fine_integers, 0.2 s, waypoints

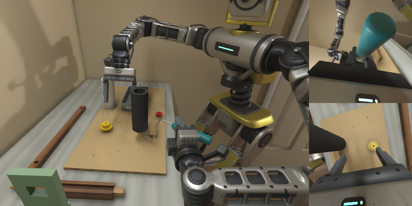R 509 -78 143, 18 34 -92, 89 -46 0, 90. L 376 134 141, -34 -94 1, -1 -1 -100, 25. Base. Camera 622 490 448, -37 -80 -48, -92 40 4
50868,-7840,14278,-24701,-15095,-5037,9015,37594,13401,14085,-3512,-20212,20349,2530,0,0,0

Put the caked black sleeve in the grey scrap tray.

48550,-7486,15994,-23691,-14457,-6734,9015,37596,13349,14197,-3550,-20175,20373,25,-15,10,0
